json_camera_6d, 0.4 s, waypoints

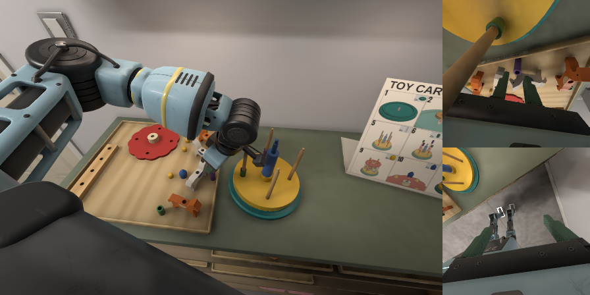R 304 83 94, 0 70 72, 92 28 -27, 110. L -23 52 522, -30 49 82, -60 57 -56, 30. Base. Head 23 46. Camera 490, 0 -70 -72
{"right": {"position": [0.304, 0.083, 0.094], "rotation": [0.390, -0.661, 0.641, 0.921, 0.280, -0.271], "gripper": 0.110}, "left": {"position": [-0.023, 0.052, 0.522], "rotation": [0.739, 0.663, -0.121, -0.602, 0.568, -0.561], "gripper": 0.030}, "base": [0.000, 0.000, 0.000], "head": [0.400, 0.801]}

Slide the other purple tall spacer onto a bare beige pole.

{"right": {"position": [0.304, 0.083, 0.094], "rotation": [0.390, -0.661, 0.641, 0.921, 0.280, -0.271], "gripper": 0.110}, "left": {"position": [-0.023, 0.072, 0.542], "rotation": [0.739, 0.663, -0.121, -0.602, 0.568, -0.561], "gripper": 0.030}, "base": [0.000, 0.000, 0.000], "head": [0.399, 0.801]}
